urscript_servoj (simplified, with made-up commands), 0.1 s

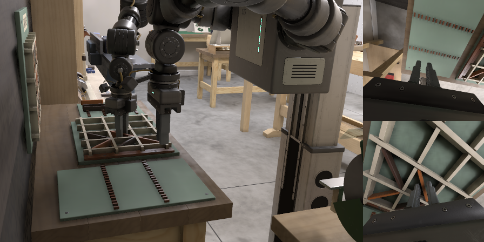R joints 93 8 -112 92 -68 2 32, 508 -76 27, 0 0 -100, -62 -79 0, 18. L joints 111 41 -115 126 -72 7 0, 435 273 135, 0 0 -100, 12 -99 0, 15. Torso joints 794. Camera 574 1086 437, -21 -93 -30, -98 21 4
right: servoj([1.6229, 0.1473, -1.9625, 1.6130, -1.1806, 0.0388, 0.5578])
right: rq_move(214)
left: servoj([1.9427, 0.7107, -2.0124, 2.1970, -1.2505, 0.1156, -0.0035])
left: rq_move(220)
set_torso([0.794])

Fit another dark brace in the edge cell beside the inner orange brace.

right: servoj([1.6708, 0.2137, -1.9478, 1.6925, -1.2015, 0.0582, 0.5222])
left: servoj([1.9432, 0.7081, -2.0116, 2.1979, -1.2509, 0.1160, 0.0001])
